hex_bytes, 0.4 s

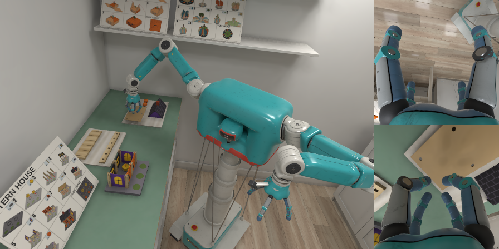R -271 843 1307, 0 100 -1, 100 0 4, 29, tips 0 -21 123, 21 0 123, 0 22 123, -21 0 123. L 352 669 504, 0 100 0, -76 0 65, 126, tips 0 73 123, 73 0 123, 0 -73 123, -73 0 123. Base. Camera 934, 6 58 82, 100 -10 0

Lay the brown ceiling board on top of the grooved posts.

B4981E91E7FF7F894AC3E800800800800800800800800800800800800800800800800800800000800800800800800800800800800800800800800800800
